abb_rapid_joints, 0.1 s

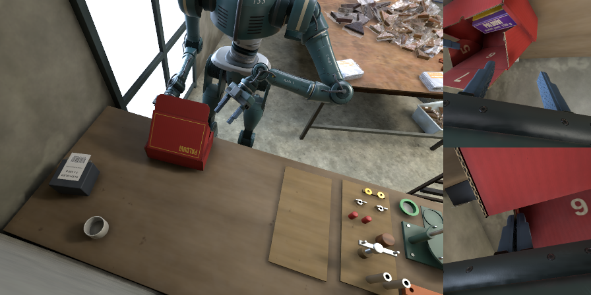R joints -21 7 -6 110 -41 -9 50, 461 -217 109, 99 3 -13, -2 100 7, 2. L joints 46 44 -80 137 6 -69 58, 400 48 201, 70 -40 -59, 55 83 9, 67. Torso joints 484. Base. Camera 997 198 878, -55 -13 -83, -32 94 6
T_ROB_R: MoveAbsJ [-21.0,7.0,-6.2,110.3,-41.0,-8.8,49.6], vmax, fine, tool0;
T_ROB_R: g_MoveTo 2.3;
T_ROB_L: MoveAbsJ [46.3,43.9,-79.9,136.5,6.2,-69.1,57.6], vmax, fine, tool0;
T_ROB_L: g_MoveTo 67.2;
Set_torso [483.8];
Set_base [0.0,0.0,0.0];

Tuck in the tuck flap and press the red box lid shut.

T_ROB_R: MoveAbsJ [-21.1,6.5,-5.8,110.1,-41.2,-8.1,49.6], vmax, fine, tool0;
T_ROB_R: g_MoveTo 0.4;
T_ROB_L: MoveAbsJ [59.7,43.9,-76.7,133.6,36.0,-68.9,44.1], vmax, fine, tool0;
T_ROB_L: g_MoveTo 70.6;
Set_base [0.1,0.0,0.0];
